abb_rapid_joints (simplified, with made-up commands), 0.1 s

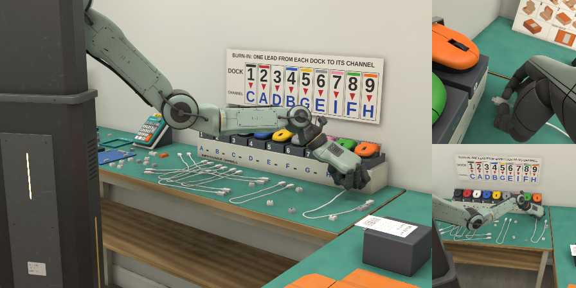R joints 69 37 53 -26 -53 70, 315 -737 26, 28 -22 -93, -54 -84 4, 1, tips 23 42 129, 25 69 131, 8 54 75, -14 52 67. Torso joints 635. Base. Camera -1298 -672 552, 95 20 -24, 21 -98 0
MoveAbsJ [68.7,36.9,52.9,-25.9,-53.1,69.8], v10, fine, tool0;
g_MoveTo 1.1;
Set_thumb [22.5,41.6,128.6];
Set_index [24.8,69.3,131.1];
Set_middle [8.2,54.4,75.2];
Set_ring [-13.6,51.8,67.0];
Set_torso [635.3];
Set_base [0.0,0.0,0.0];

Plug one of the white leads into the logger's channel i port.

MoveAbsJ [68.1,39.3,48.9,-26.6,-53.4,71.4], v200, fine, tool0;
g_MoveTo 0.0;
Set_thumb [24.1,50.4,124.3];
Set_index [26.4,60.0,125.8];
Set_middle [8.2,54.4,74.6];
Set_ring [-13.6,51.8,66.9];
Set_base [-0.1,0.0,0.0];
